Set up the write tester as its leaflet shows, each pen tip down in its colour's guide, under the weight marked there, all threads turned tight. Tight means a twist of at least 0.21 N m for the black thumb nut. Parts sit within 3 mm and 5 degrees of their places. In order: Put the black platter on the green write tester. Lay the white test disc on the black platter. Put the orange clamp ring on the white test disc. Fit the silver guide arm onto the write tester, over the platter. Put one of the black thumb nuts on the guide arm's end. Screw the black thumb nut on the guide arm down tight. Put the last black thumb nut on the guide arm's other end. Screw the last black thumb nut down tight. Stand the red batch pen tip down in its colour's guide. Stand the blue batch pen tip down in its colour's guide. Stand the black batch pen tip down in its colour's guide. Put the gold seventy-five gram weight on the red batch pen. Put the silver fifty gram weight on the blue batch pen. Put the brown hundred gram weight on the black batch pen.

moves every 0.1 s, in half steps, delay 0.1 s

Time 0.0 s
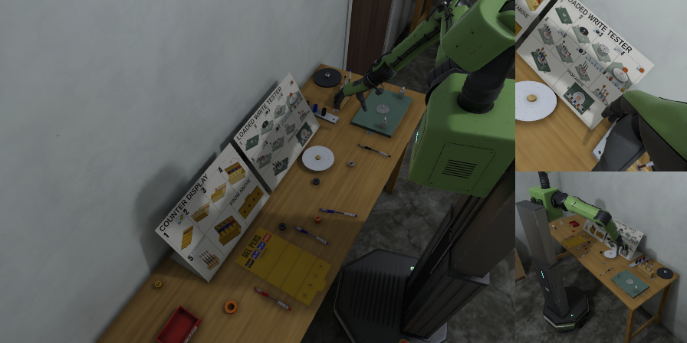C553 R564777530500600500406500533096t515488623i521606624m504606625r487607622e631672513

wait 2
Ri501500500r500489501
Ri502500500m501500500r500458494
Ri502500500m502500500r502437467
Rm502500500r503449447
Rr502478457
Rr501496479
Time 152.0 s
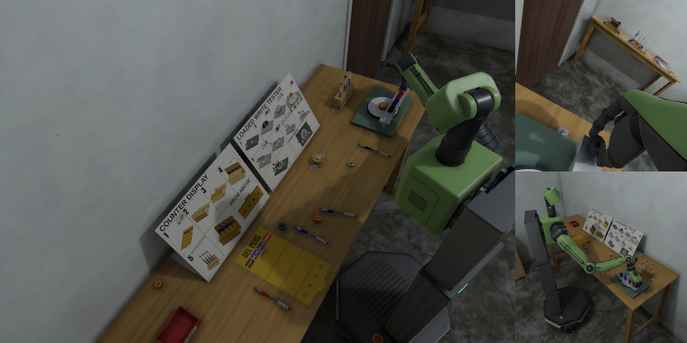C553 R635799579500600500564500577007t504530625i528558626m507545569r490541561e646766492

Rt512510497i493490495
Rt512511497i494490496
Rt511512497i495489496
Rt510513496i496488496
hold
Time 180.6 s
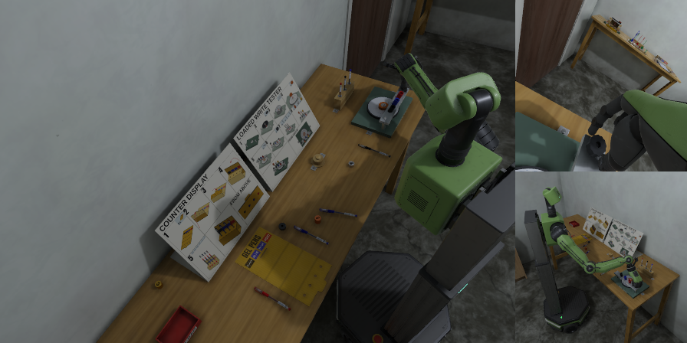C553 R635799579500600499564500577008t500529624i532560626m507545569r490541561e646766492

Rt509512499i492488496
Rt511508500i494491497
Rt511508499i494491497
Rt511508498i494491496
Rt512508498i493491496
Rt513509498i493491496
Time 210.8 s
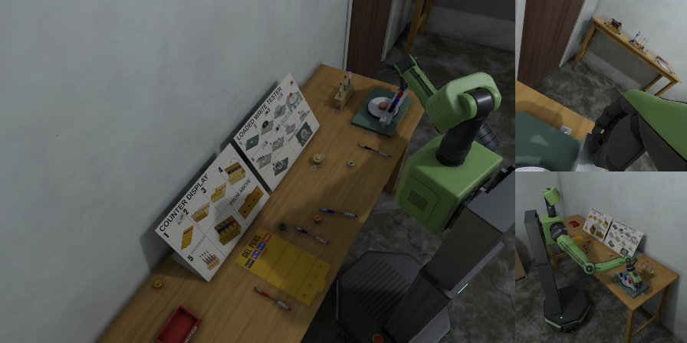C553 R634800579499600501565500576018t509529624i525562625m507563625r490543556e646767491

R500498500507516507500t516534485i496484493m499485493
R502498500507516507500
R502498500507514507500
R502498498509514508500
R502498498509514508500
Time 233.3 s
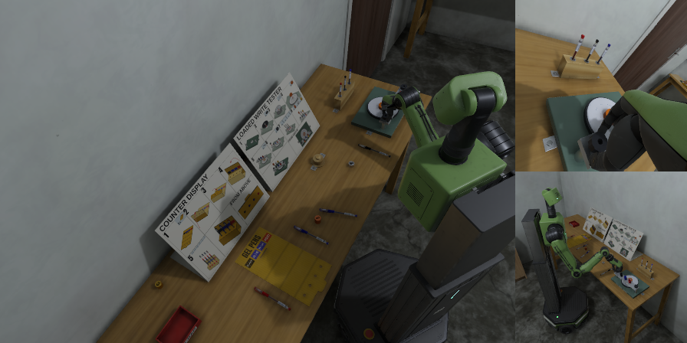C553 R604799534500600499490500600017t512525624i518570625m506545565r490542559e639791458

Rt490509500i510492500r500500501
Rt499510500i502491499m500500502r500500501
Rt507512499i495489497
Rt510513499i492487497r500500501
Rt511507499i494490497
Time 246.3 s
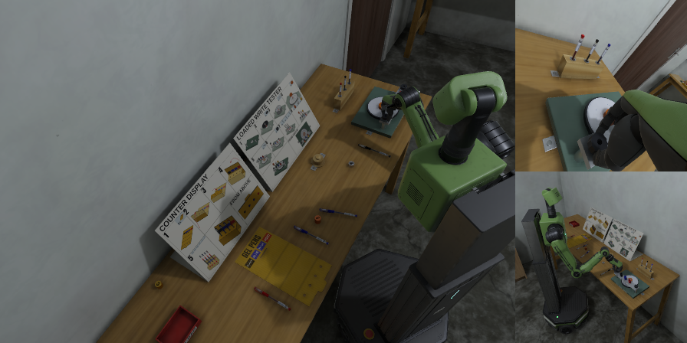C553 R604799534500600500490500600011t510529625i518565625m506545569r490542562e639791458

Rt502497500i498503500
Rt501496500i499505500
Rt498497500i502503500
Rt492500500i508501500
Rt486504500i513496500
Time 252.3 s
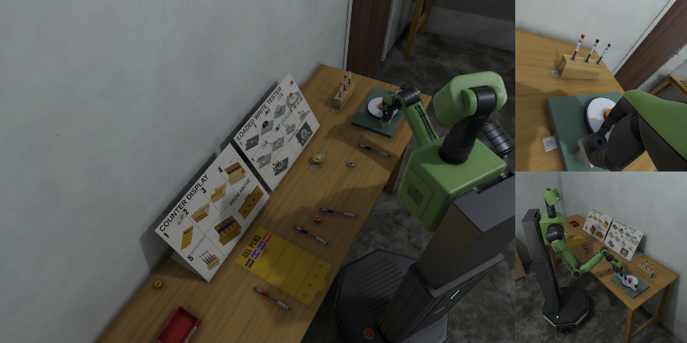C553 R604799534500600500490500600012t513529625i515565625m507545569r490542562e639792457

Rt499496500i502505500
Rt493499500i507502500
Rt487503500i512497500
Rt485507500i514493500
Rt490509500i510492500
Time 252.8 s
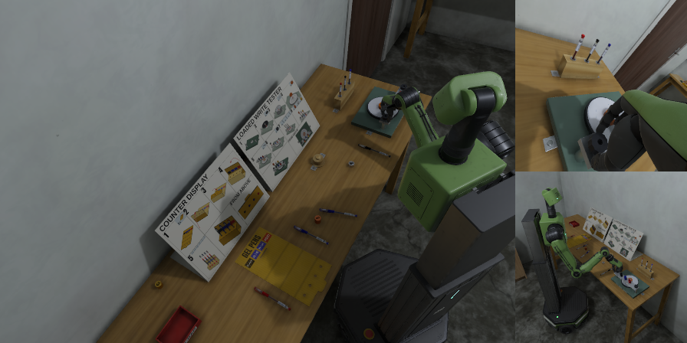C553 R604799534500600499490500600017t507525625i522569625m506545569r490542562e639792457

Rt499510499i502491499
Rt507512499i495489497
Rt511512499i493487497
Rt511507500i494491497
hold
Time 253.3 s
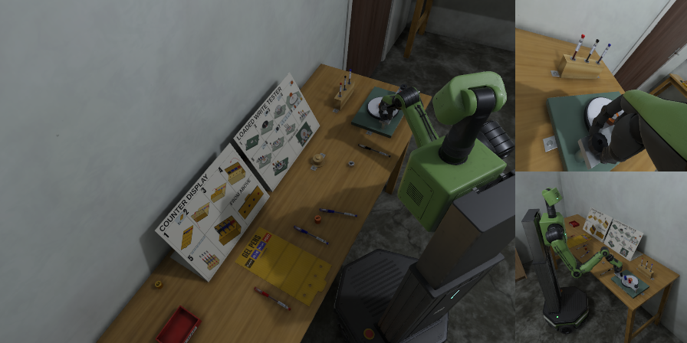C553 R604799534500600499490500600001t500536624i529560625m506545569r490542562e639791457

Rt511506499i494491496
Rt511507498i493491496
Rt512508497i493491496
Rt512509497i494490496
Rt512511496i495489496
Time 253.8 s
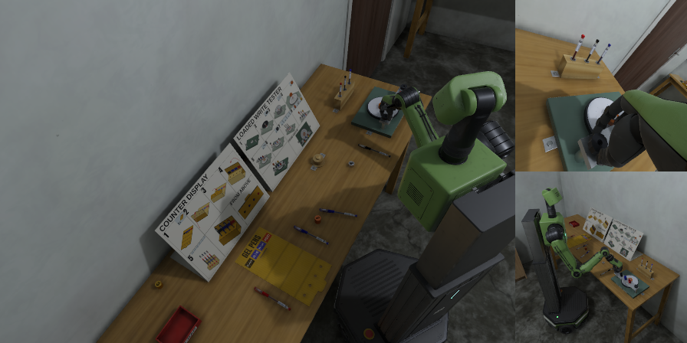C553 R604799534500600500490500600008t505531625i523564625m506545569r490542562e639791457

Ri496489496
Rt509513496i497488496
Rt503499500i497501500
Rt502496500i499504500
Rt500496500i500505500
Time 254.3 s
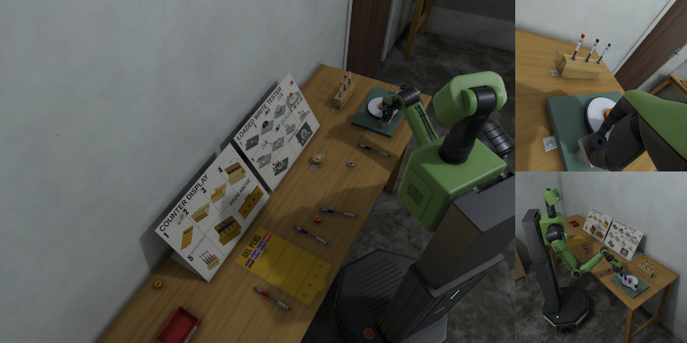C553 R604799534500600500490500600012t513528625i515566625m507545569r490542562e639792457

Rt496498500i505503500
Rt489501500i510499500
Rt485506500i514494500
Rt487508500i512492500
Rt495509499i505492499
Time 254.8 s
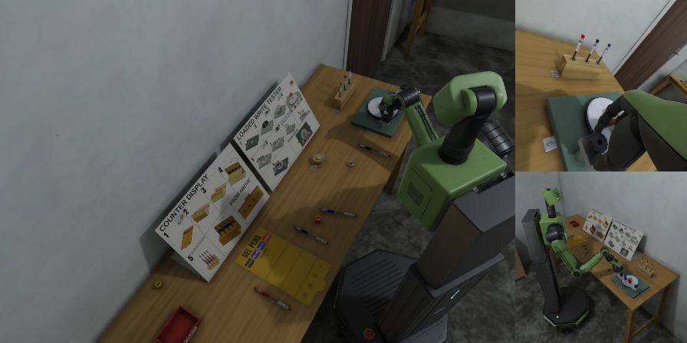C553 R604799534500600500490500600015t503526625i525568625m506545569r490542562e639791457

Rt504511499i497490498
Rt510513499i493488497
Rt512507500
Ri495491497
Ri495491497
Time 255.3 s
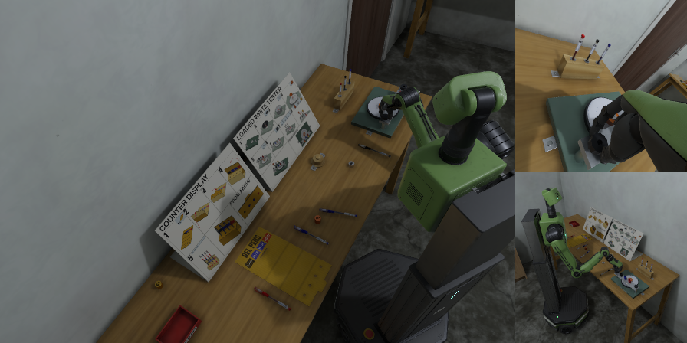C553 R604799534500600500490500600002t500536624i529560625m506545569r490542562e639791458

Rt511507498i494491496
Rt511508497i493491496
Rt512509497i493490496
Rt512510497i494490496
Rt511512496i495489496
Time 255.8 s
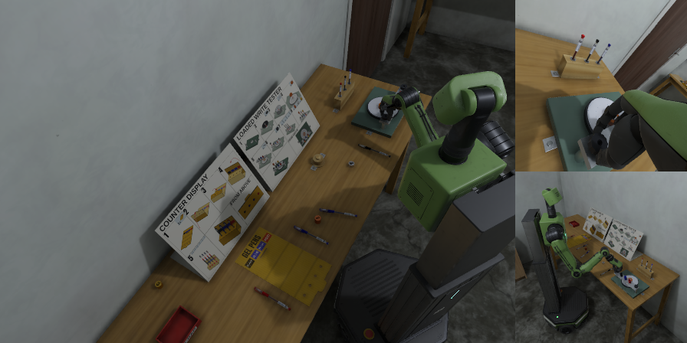C553 R604799534500600500490500600008t506531625i523564625m506545569r490542562e639792457

Rt510513496i496488496
Rt504499500i496501500
Rt502497500i498503500
Rt501496500i500505500
Rt498497500i503503500
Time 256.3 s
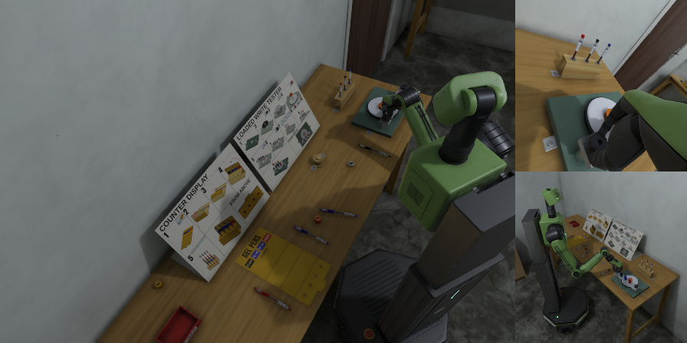C553 R604799534500600500490500600014t513527625i515567625m507545569r490542562e639792457

Rt492500500i508500500
Rt486504500i513496500
Rt485508500i513493500
Rt491509500i508492500
Rt501510500i501491499
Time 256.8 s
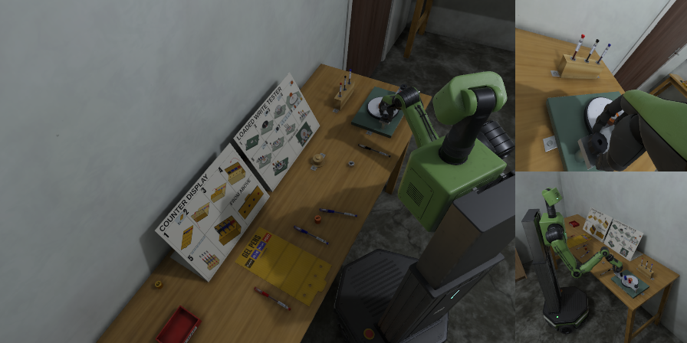C553 R604799534500600500490500600013t500528625i528566625m506545569r490542562e639791457

Rt509512499i495488497
Rt511513498i493488496
Rt511507499i494491497
Ri494491497
Rt511506499
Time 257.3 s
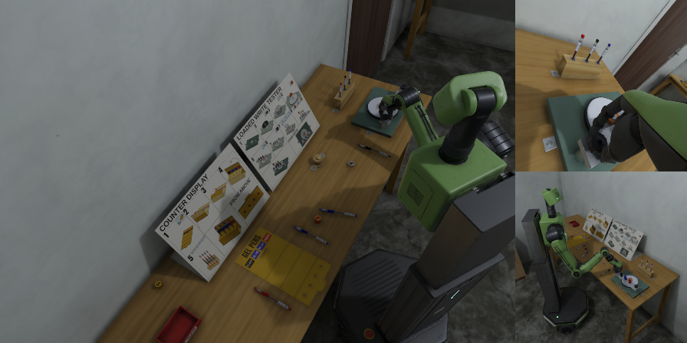C553 R604799534500600500490500600001t500536624i529560625m506545569r490542562e639792457

R500500498t512507498i494491496
Rt513508498i493491496
Rt513508497i493490496
Rt513510497i494489496
Ri495488496
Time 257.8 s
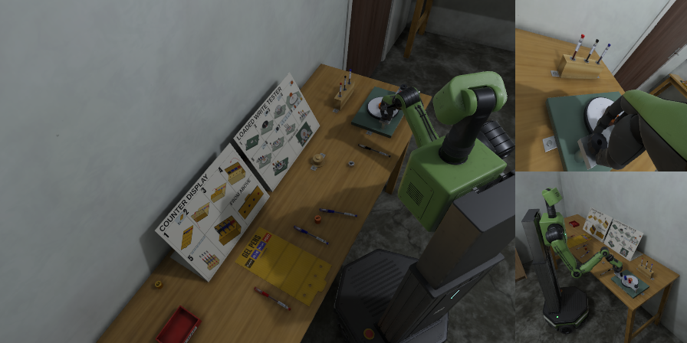C553 R604799534500600500490500600008t506531624i521565626m506545569r490542562e639792457

Rt510513497
Rt503498500i498502500
Rt501495500i500505500
Rt499495500i501504500
Rt494498500i505502500
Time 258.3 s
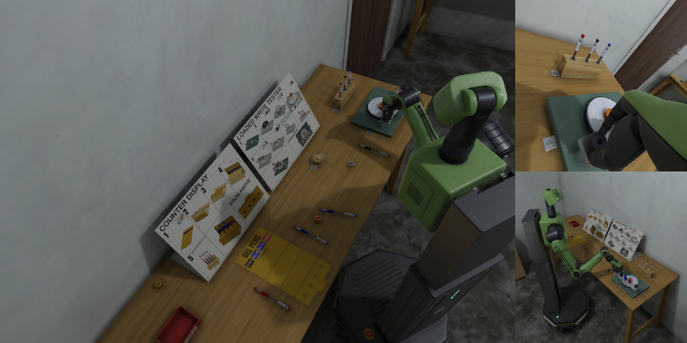C553 R604799534500600500490500600015t514527625i515568625m507545569r490542562e639792457

Rt488503500i511498500
Rt485507500i514494500
Rt489509499i511492499
Rt497509499i504491499
Rt506511499i497489498
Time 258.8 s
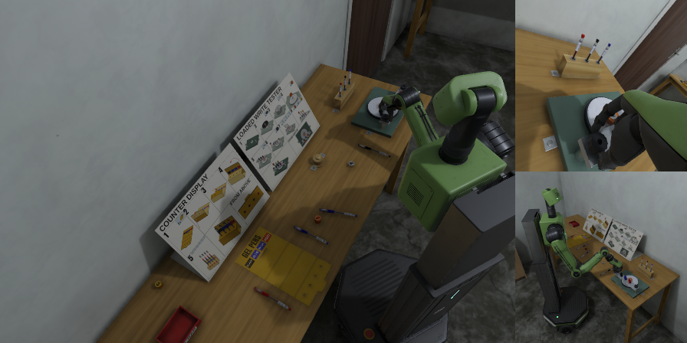C553 R604799534500600500490500600010t498530625i530565625m506545569r490542562e639792457

Rt510512499i493487497
Rt511507500i494490498
Ri494491497
Rt511506499
Rt511507498i494491496
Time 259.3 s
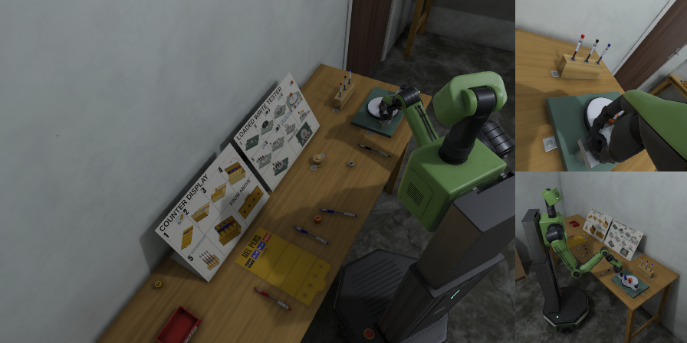C553 R604799534500600500490500600003t502535625i528561626m506545569r490542562e639792457

Rt512508498i493491496
Rt513508497i493490496
Rt512510497i493489496
Rt511511496i495488496
Rt510512496i497488496
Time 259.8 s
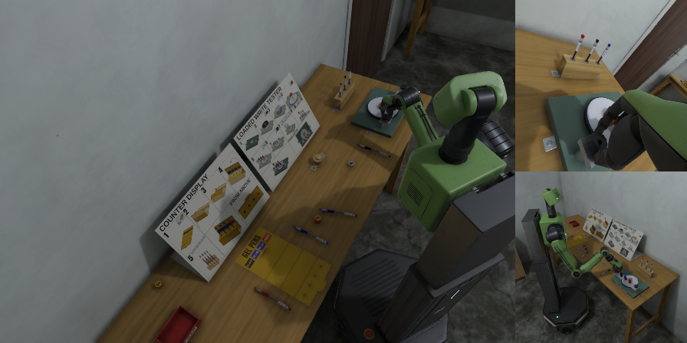C553 R604799534500600500490500600010t508530625i520565626m506545569r490542562e639792457

Rt503499500i498501500
Rt501497500i499504500
Rt500496500i500504500
Rt497497500i503503500
Rt490500500i509499500
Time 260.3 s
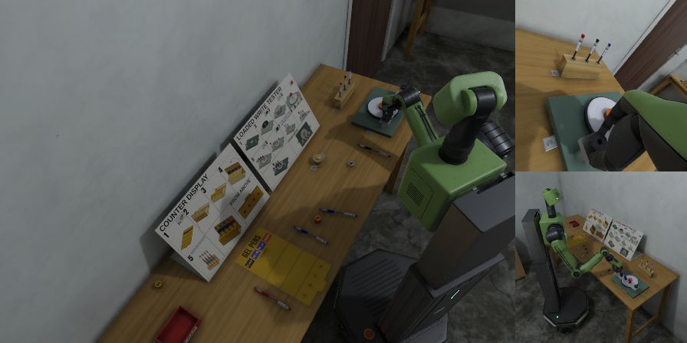C553 R604799533500600500490500600016t514526625i515569625m507545569r490542562e639792457

Rt486505500i514495500
Rt486508500i513492500
Rt493509499i506492499
Rt502510499i498490498
Rt509512499i494488497
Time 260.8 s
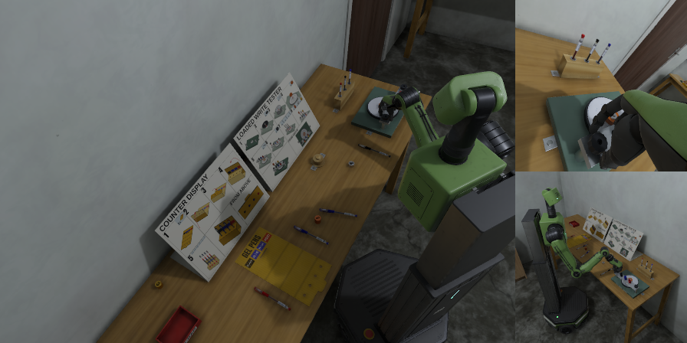C553 R604799533500600500490500600007t497532624i531563625m506545569r490542562e639792457

Rt510512499i493488497
Rt511506500i495491497
Ri495491497
Rt511506499i494491496
Rt512507498i493491496
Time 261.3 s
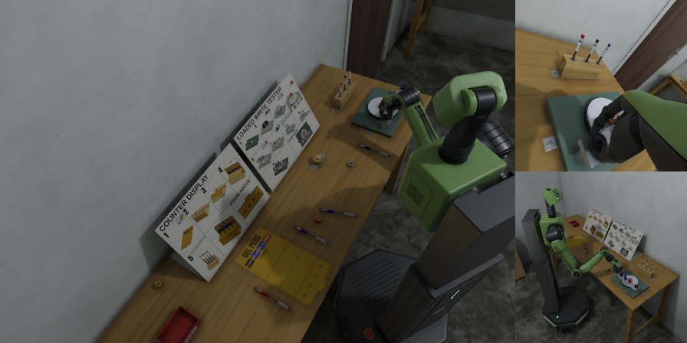C553 R604799534500600500490500600003t502535625i528561626m506545569r490542562e639792457

Rt512508497i493490496
Rt513509497i494490496
Rt512510497i495489496
Rt511512496i496488496
hold
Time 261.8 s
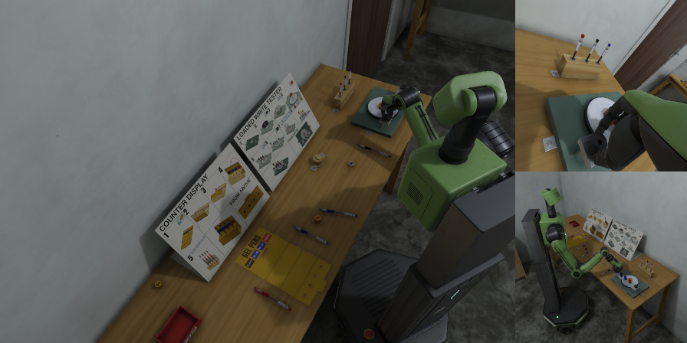C553 R604799534500600500490500600010t509530625i519565625m506545569r490542562e639792457

Rt503497500i498502500
Rt502495500i500505500
Rt499496500i501504500
Rt494498500i507501500
Rt487503500i512497500
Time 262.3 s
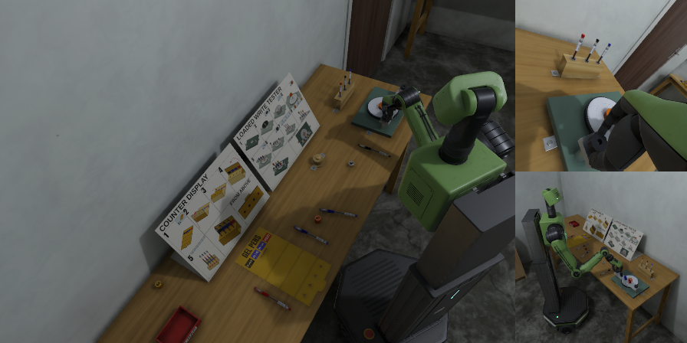C553 R604799533500600500490500600017t513525624i516570625m507545569r490542562e639792457

Rt485507500i514493500
Rt490509500i509492500
Rt499510500i502491499
Rt507512499i495489497
Rt510513499i493487497
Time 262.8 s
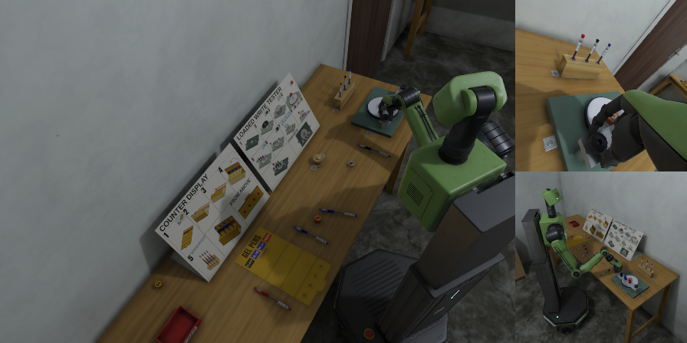C553 R604799533500600500490500600005t498533625i531561625m506545569r490542562e639792457

Rt511507499i494490497
Ri495491497
Rt511506499i494491496
Rt512507498i494491496
Rt512508498i493491496
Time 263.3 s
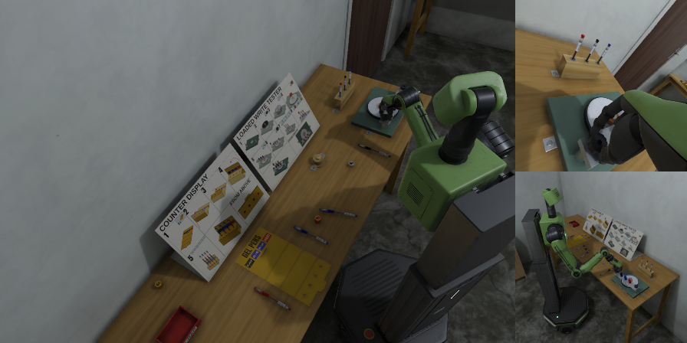C553 R604799534500600500490500600004t502534625i527561626m506545569r490542562e639792457

Rt512509497i493490496
Rt512510497i494489496
Rt511511496i495489496
Rt510512496
Rt504499500i498501500
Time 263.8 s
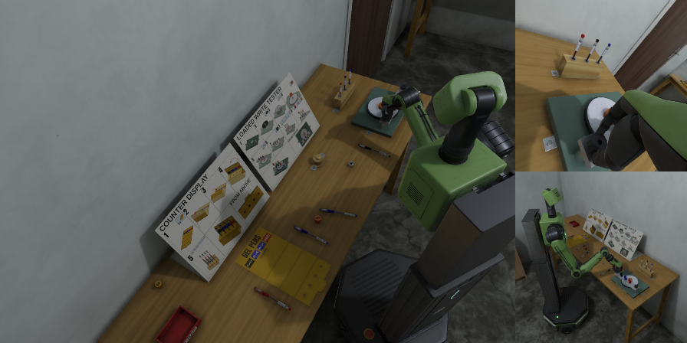C553 R604799534500600500490500600011t510530625i517565625m506545569r490542562e639792457

Rt502496500i500504500
Rt500495500i500504500
Rt496497500i505502500
Rt489501500i510499500
Rt485506500i514494500
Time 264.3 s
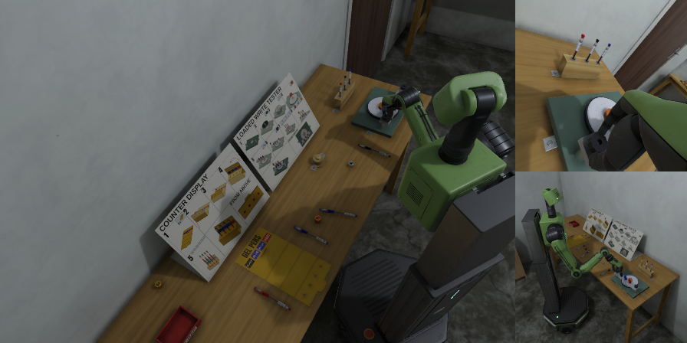C553 R604799533500600500490500600018t513525625i516570625m507545569r490542562e639792457

Rt487508500i512493500
Rt495509500i505492500
Rt505511499i498490498
Rt510513499i493487497
Rt511508500i494490497
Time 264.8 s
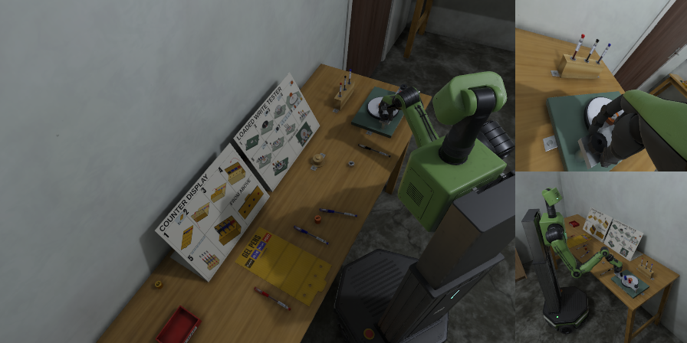C553 R604799534500600500490500600003t499535625i530561625m506545569r490542562e639792457

R500500500i494491497
Rt510507499
Rt511507498i494491496
Rt512508497i494491496
Rt512509497i493491496
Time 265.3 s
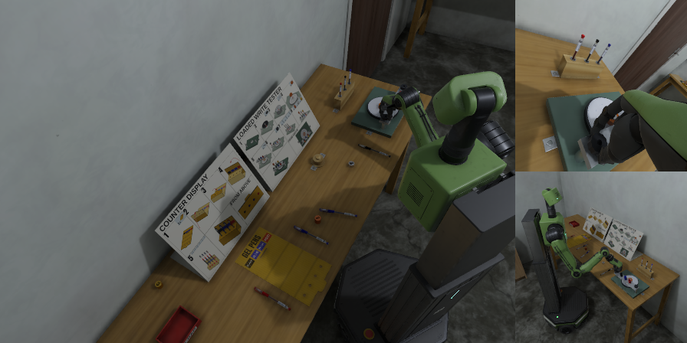C553 R604799534500600500490500600005t503534625i527562626m506545569r490542562e639792457

Rt512510497i493490496
Rt512511496i494489496
hold
Rt504500500i497501500
Rt502497500i499503500
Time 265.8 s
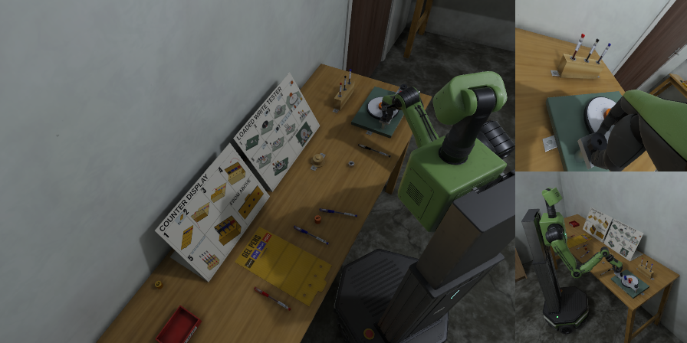C553 R604800534500600500490500600011t512529624i516565625m506545569r490542562e639792457

Rt501496500i499505500
Rt498497500i502503500
R500500500t492500500i508501500
Rt486504500i513496500
Rt486508500i514493500
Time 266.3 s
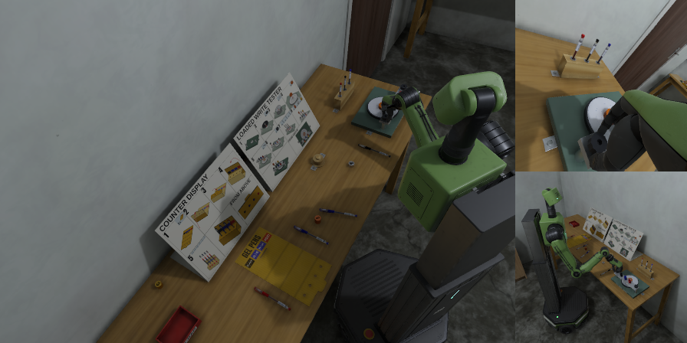C553 R604799534500600500490500600018t510525625i518570625m506545569r490542562e639792457

Rt492509500i509492500
Rt501510500i501491499
Rt508512499i494488497
Rt510512498i492487496
Rt511507499i494491497
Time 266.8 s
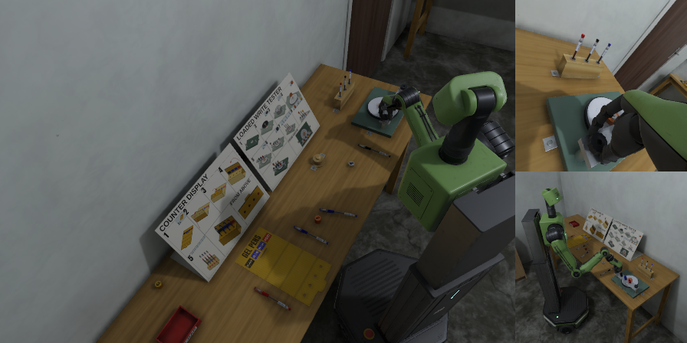C553 R604799534500600500490500600001t500536625i530560625m506545569r490542562e639792457

hold
Rt511506499i494491497
Rt512507498i494491496
Rt512508498i493491496
Rt512510497i493490496
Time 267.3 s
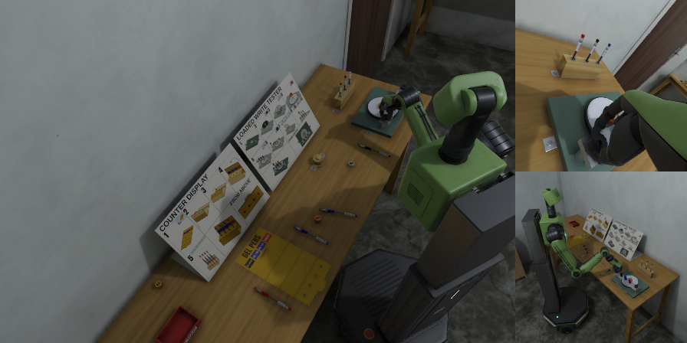C553 R604799534500600500490500600006t504533625i525562626m506545569r490542562e639792457

Rt512511496
Rt511512496i496489496
Rt509513496
Rt503499500i498502500
Rt501496500i499505500
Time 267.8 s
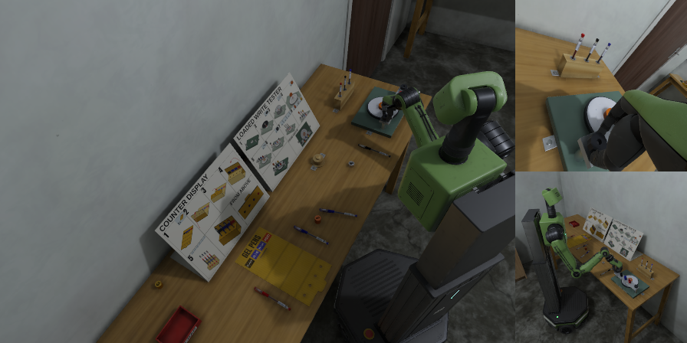C553 R605800534500600500490500600011t512529625i516565625m506545569r490542562e639792457

Rt499496500i500505500
Rt494498500i505502500
Rt488502500i511498500
Rt485506500i514493500
Rt489509500i511492500
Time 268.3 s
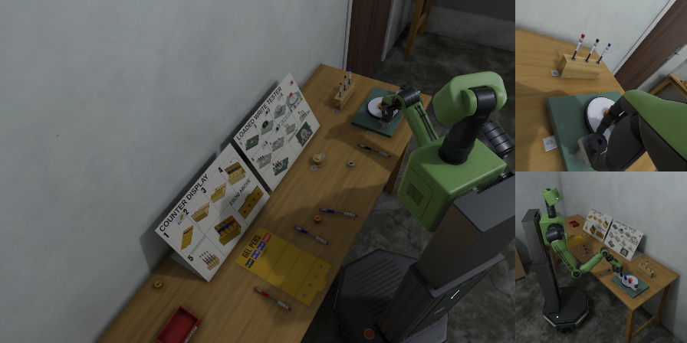C553 R604799534500600500490500600017t508525625i521570625m506545569r490542562e639792457

Rt497510499i504491499
Rt506512499i497489498
Rt510512499i493488497
Rt511506500i494491497
Ri494491497
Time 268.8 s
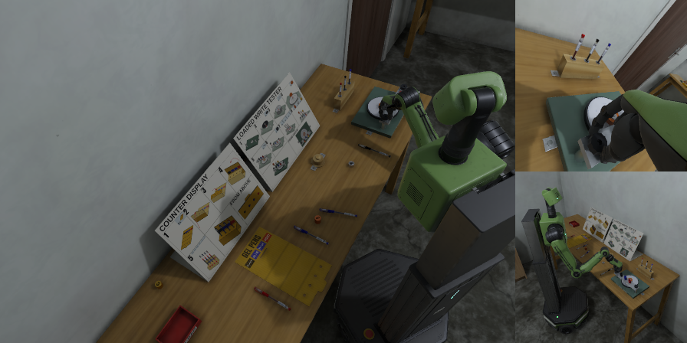C553 R604799534500600500490500600001t500537624i530560625m506545569r490542562e639792457

Rt511506499
Rt511507498i494491496
Rt512508498i493491496
Rt512509497i493491496
Rt512510497i494490496
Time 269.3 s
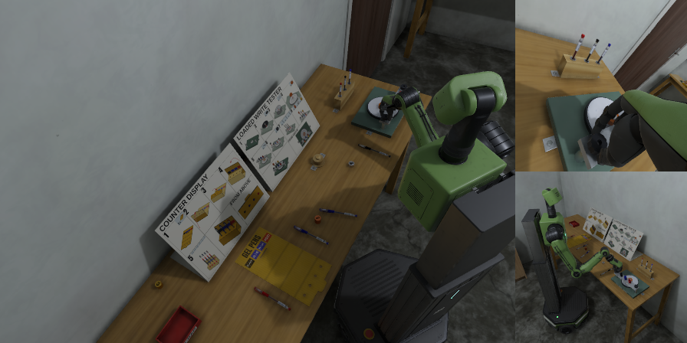C553 R604799534500600500490500600007t504532625i524563626m506545569r490542562e639792457

Rt511512496i495489496
Rt510513496
Rt504499500i497501500
Rt502496500i499504500
Rt501495500i500505500
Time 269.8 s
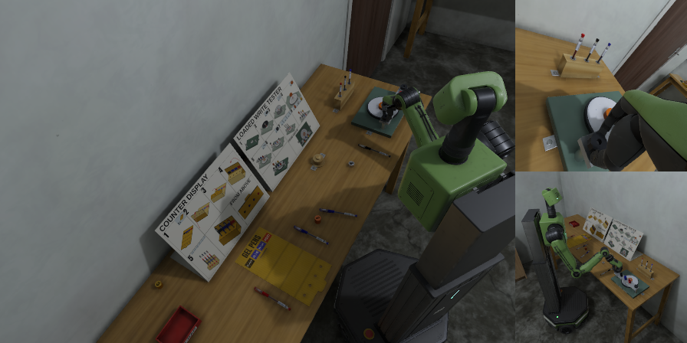C553 R604800534500600500490500600012t513529625i515566625m507545569r490542562e639792457

Rt498497500i504503500
Rt491501500i510500500
Rt486505500i514495500
Rt486508500i513492500
Rt493509499i506492499
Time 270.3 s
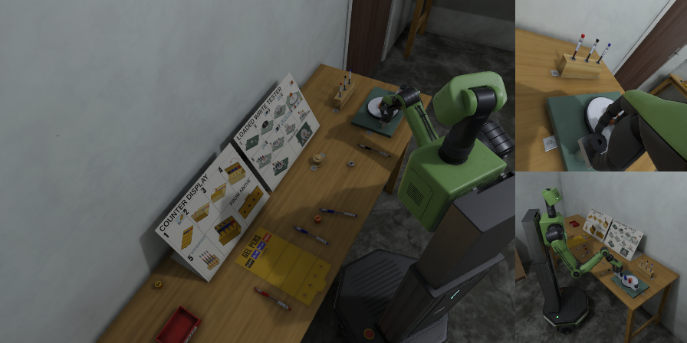C553 R604799534500600500490500600016t505526625i525569625m506545569r490542562e639792457

Rt502511499i498490498
Rt509512499i493488497
Rt510511499i493488497
Rt511506500i495491498
Ri495491497
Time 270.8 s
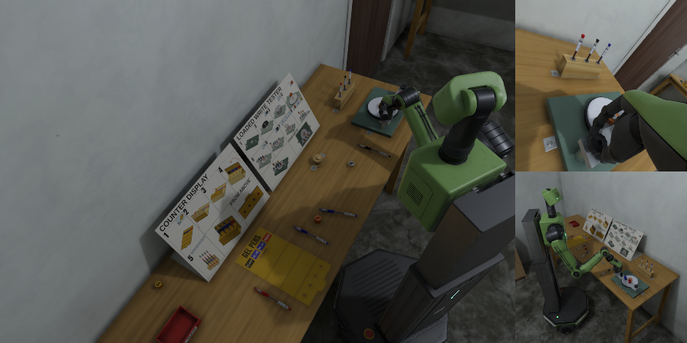C553 R604799534500600500490500600001t500536624i529560625m506545569r490542562e639792457

Rt511506499i494491496
Rt511507498i493491496
Rt512508497i493491496
Rt513510497i494490496
Ri495489496
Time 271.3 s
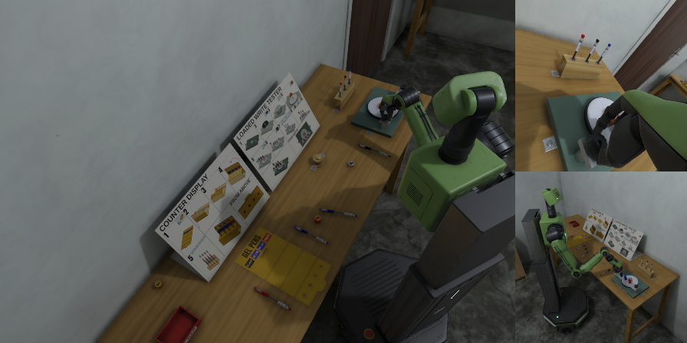C553 R604799534500600500490500600008t505531625i523564626m506545569r490542562e639792457

Rt510512496i496488496
Rt509513496
Rt503498499i498502500
Rt501495500i500505500
Rt499496500i502505500
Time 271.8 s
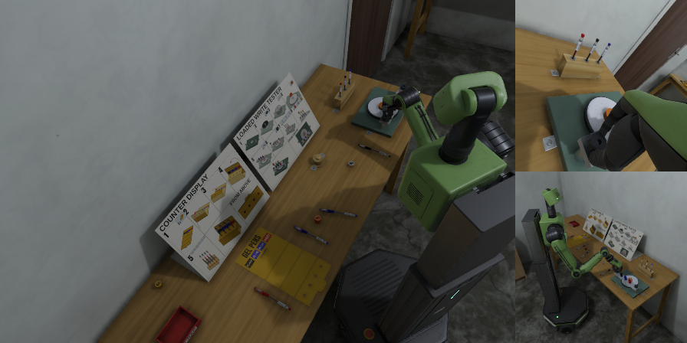C553 R605800534500600500490500600012t514528625i515566625m507545569r490542562e639792457

Rt493499500i507502500
R500500500t487503500i512497500
Rt485507500i514493500
Rt490509500i509492500
Rt499510499i502491499
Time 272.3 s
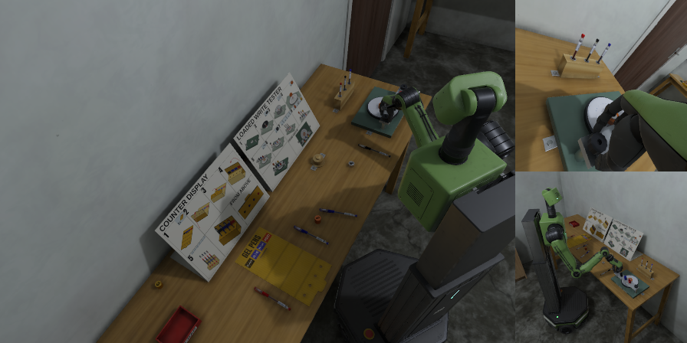C553 R604799534500600500490500600014t501527625i527567625m506545569r490542562e639792457

Rt507512499i495489498
Rt510512499i493487497
Rt510506500i494491497
Rt511506500
Rt511506499i494491496
